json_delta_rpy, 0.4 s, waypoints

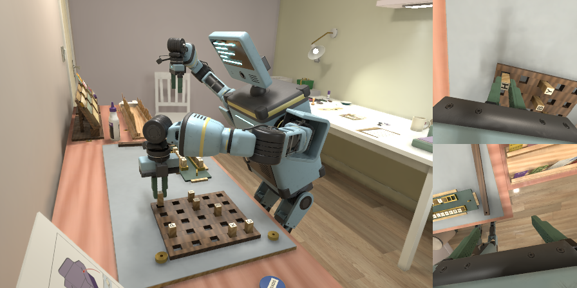R 365 -350 1257, 0 0 -100, 0 -100 0, 110. L 601 307 1051, 0 0 -100, -100 0 0, 16. Base. Camera 761 1087 1509, -38 -86 -35, -92 39 4

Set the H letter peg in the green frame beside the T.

{"right": {"position": {"x": -0.2, "y": -0.2, "z": 0.0}}, "left": {"position": {"x": -12.0, "y": -33.1, "z": 72.5}, "rotation": {"roll": 0.1, "pitch": 0.0, "yaw": 0.0}, "grip": 0.00}, "base": {"forward": -0.1, "left": 0.1, "turn_left": 0.0}}
